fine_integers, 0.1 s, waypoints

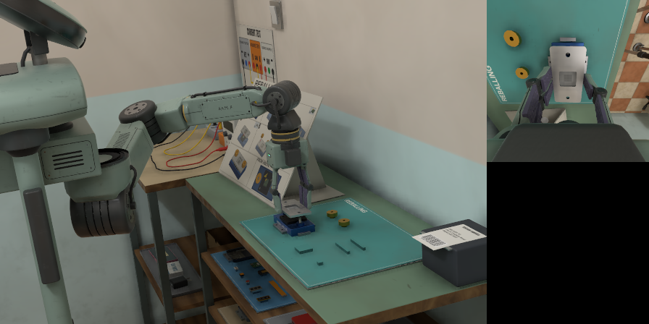R 655 94 65, 0 0 -100, -100 -1 0, 54. Camera 111 -1446 638, 26 92 -27, 95 -30 -11
65539,9422,6537,22267,-22128,4,5356

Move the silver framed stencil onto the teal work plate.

65537,9419,6737,22268,-22137,12,4955
